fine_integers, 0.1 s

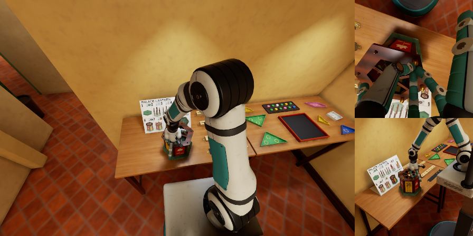R 446 148 1066, 0 -1 -100, 57 82 0, 3, tips 0 -8 146, 107 -34 135, 6 7 147, -7 8 148, -108 -34 134. Base. Camera 20 179 1815, 64 -9 -76, -13 -99 0
44642,14751,106575,9304,29965,-96,260,0,-819,14631,10654,-3426,13476,638,697,14692,-671,777,14750,-10772,-3441,13383,0,0,0

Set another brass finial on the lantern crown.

44607,12657,109409,9309,29966,-99,1251,0,-1519,14631,11054,-3626,13176,938,1197,14692,-971,1277,14650,-11072,-3641,13084,5,-11,0
